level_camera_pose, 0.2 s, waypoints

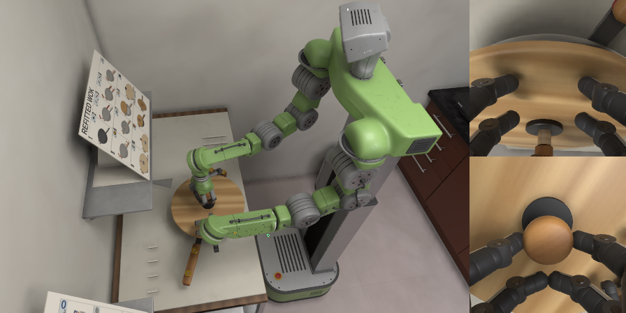R -100 1157 713, 0 100 -1, 59 -1 -81, 36, tips 18 -25 147, 18 26 146, -18 7 141, -18 -7 141. L -66 1192 611, -9 86 51, -98 1 -19, 49, tips 18 33 146, 18 -33 147, -18 -33 147, -18 33 147. Base. Camera 1327, 2 78 63, 100 -2 0
R475789428500600499559499419036t500500500i500500500m500500500r500500500 L484798403491586551402501481049t500500500i500500500m500500500r500500500 B500500500

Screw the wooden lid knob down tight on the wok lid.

R474789430500600499513499401021t500515496i500479494m500498499r500502499 L484800403490585551402500481053t501500500i500497502
